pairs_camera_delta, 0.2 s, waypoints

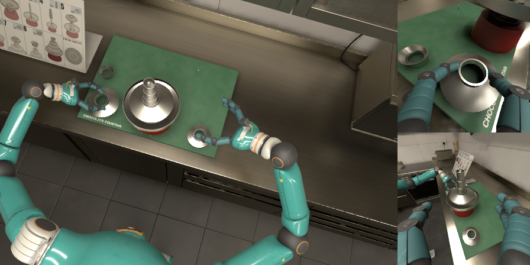R 44 -39 990, -78 -43 45, 59 -75 31, 121, tips 0 -69 145, 12 69 147, -12 68 147. L -384 -139 1278, 77 2 64, 28 89 -37, 67, tips 0 50 145, 12 -15 147, -12 -52 146. Base. Camera 2090, 8 -33 -94

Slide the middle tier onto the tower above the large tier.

R: position x=+0 y=+0 z=-1 grip=-1 thumb thumb_x=+0 thumb_y=+0 thumb_z=+0 index index_x=+0 index_y=+0 index_z=+0 middle middle_x=+0 middle_y=+0 middle_z=+0 | L: position x=+3 y=-10 z=-27 rotation rx=+0.0 ry=+0.1 rz=+0.0 grip=-14 thumb thumb_x=+0 thumb_y=-12 thumb_z=+0 index index_x=+0 index_y=+9 index_z=-3 middle middle_x=+0 middle_y=+10 middle_z=+0
